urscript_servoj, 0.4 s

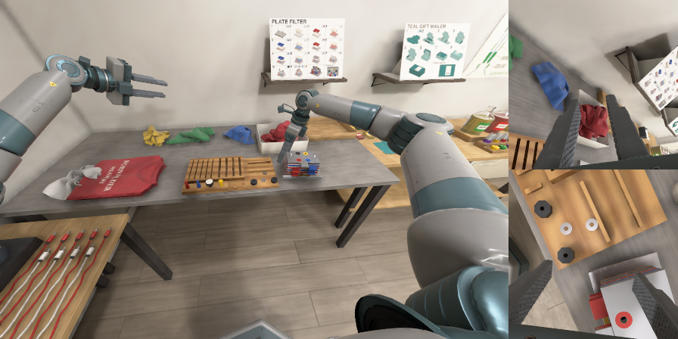R joints 89 51 -88 80 -83 81 -16, 706 -364 142, 9 20 -98, 70 -71 -8, 105. L joints 87 27 -60 61 -78 49 -136, 907 92 416, 57 -74 -35, -3 -45 89, 34. Torso joints 678. Base. Head -18 41. Camera 137 -27 611, 72 -24 -66, -31 -95 0
servoj([1.5585, 0.8830, -1.5372, 1.3887, -1.4504, 1.4120, -0.2784]) # right
rq_move(46) # right
servoj([1.5185, 0.4770, -1.0557, 1.0662, -1.3678, 0.8488, -2.3682]) # left
rq_move(187) # left
set_torso([0.678])
set_base([0.000, 0.000, 0.0000])
set_head([-0.3192, 0.7120])

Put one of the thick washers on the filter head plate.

servoj([1.5234, 0.6790, -1.6539, 1.4106, -1.5811, 1.4131, 0.3431]) # right
servoj([1.5156, 0.4783, -1.0563, 1.0694, -1.3688, 0.8462, -2.3678]) # left
set_torso([0.680])
set_base([0.000, 0.000, 0.0003])
